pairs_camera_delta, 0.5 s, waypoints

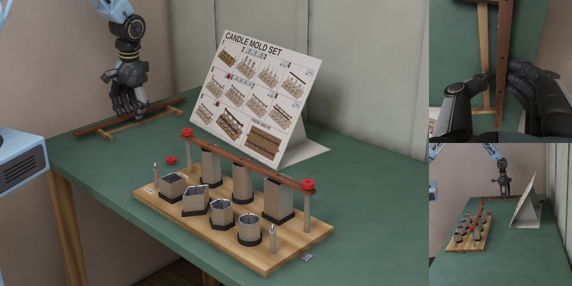R -256 -99 1848, -1 87 49, -65 -38 66, 29, tips 0 -27 176, 30 26 178, 0 25 178, -30 25 178. Base. Camera 719, -5 -90 -43

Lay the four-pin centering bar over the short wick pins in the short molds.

position x=+0 y=+2 z=+1 rotation rx=+0.2 ry=-0.1 rz=+0.2 grip=-18 thumb thumb_x=+0 thumb_y=+7 thumb_z=+0 index index_x=+0 index_y=-9 index_z=+0 middle middle_x=+0 middle_y=-9 middle_z=+0 ring ring_x=+0 ring_y=-9 ring_z=+0 | base forward=+0 left=+0 turn_left=+0.0
